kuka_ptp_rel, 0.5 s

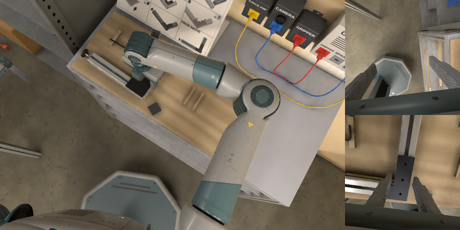R joints 90 23 -88 101 -90 92 -75, 581 -49 910, 0 0 -100, -44 -90 0, 51. L joints 90 64 -62 131 -71 111 -45, 421 332 1040, 0 0 -100, 91 -42 0, 128. Torso joints 641. Base. Camera 240 -182 1867, 24 2 -97, 15 -99 1

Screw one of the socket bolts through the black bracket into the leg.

R: PTP_REL {A1 1.00, A2 0.09, A3 0.66, A4 -0.11, A5 1.13, A6 0.89, A7 -0.39}
R: GRIP(50.0)
